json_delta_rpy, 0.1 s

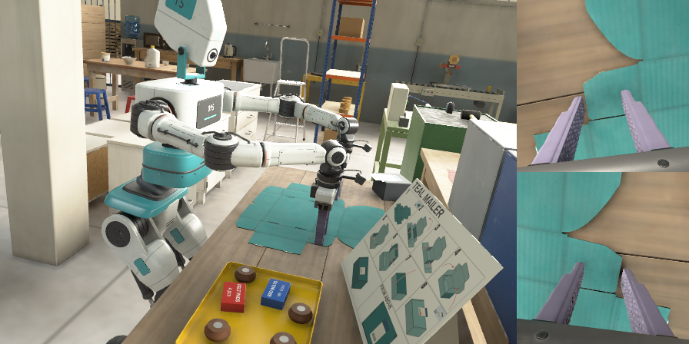R 600 -189 23, 0 8 -100, 2 -100 -8, 50. L 595 172 23, 0 -9 -100, 2 -100 9, 50. Base. Camera 717 -1333 579, -26 91 -32, 95 30 9

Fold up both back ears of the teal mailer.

{"right": {"position": {"x": 0.4, "y": -0.2, "z": -2.1}}, "left": {"position": {"x": 0.3, "y": 0.0, "z": -2.1}}}
